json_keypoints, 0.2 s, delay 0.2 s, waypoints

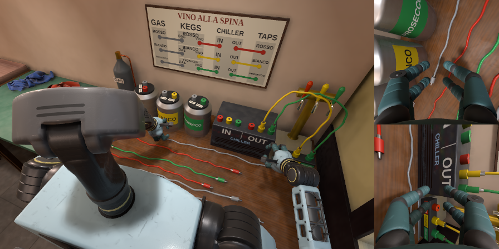R 505 -379 149, 79 24 -56, 58 -2 81, 25, tips 18 -21 131, 19 21 131, -19 21 131, -19 -21 131. L 516 112 130, 53 -13 -84, -84 -24 -49, 25, tips 19 21 131, 19 -21 131, -19 -21 131, -19 20 131. Base. Camera -64 -176 806, 68 20 -70, 27 -96 -1
{"right": {"points": [410.1, -408.2, 216.1, 492.3, -378.9, 130.7, 518.4, -379.9, 167.3], "thumb": [18.5, -20.6, 130.7], "index": [18.6, 20.6, 130.9], "middle": [-18.6, 20.6, 130.8], "ring": [-18.6, -20.9, 131.0]}, "left": {"points": [452.2, 127.4, 230.7, 497.3, 106.4, 119.2, 534.9, 117.2, 141.4], "thumb": [18.8, 20.5, 131.5], "index": [18.6, -20.6, 131.2], "middle": [-18.6, -20.8, 131.2], "ring": [-18.6, 20.5, 131.3]}, "base": [0.0, 0.0, 0.000]}

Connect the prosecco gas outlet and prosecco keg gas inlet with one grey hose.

{"right": {"points": [455.5, -485.9, 196.8, 488.8, -478.1, 79.6, 529.0, -477.7, 99.7], "thumb": [18.5, -20.4, 130.7], "index": [18.6, 21.0, 131.0], "middle": [-18.6, 20.8, 131.4], "ring": [-18.6, -21.3, 131.2]}, "left": {"points": [534.9, 169.4, 200.1, 530.4, 163.3, 78.3, 575.0, 162.8, 85.0], "thumb": [18.8, 20.5, 131.6], "middle": [-18.6, -20.9, 131.7], "ring": [-18.6, 20.6, 130.9]}, "base": [-0.1, 0.0, 0.000]}
